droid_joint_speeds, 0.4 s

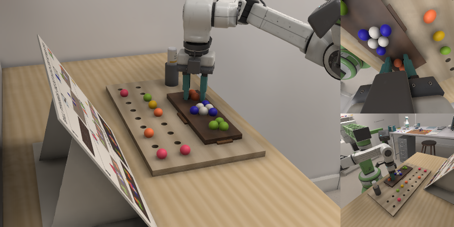R joints 51 102 -74 123 108 -96 1, 769 28 47, 0 0 -100, 96 -29 0, 35. Torso joints 196. Camera 954 1120 532, -10 -89 -44, -99 10 1

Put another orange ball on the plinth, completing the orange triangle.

[-0.16, 0.13, 0.00, -0.29, 0.08, -0.03, 0.20, 0.62, -0.003]
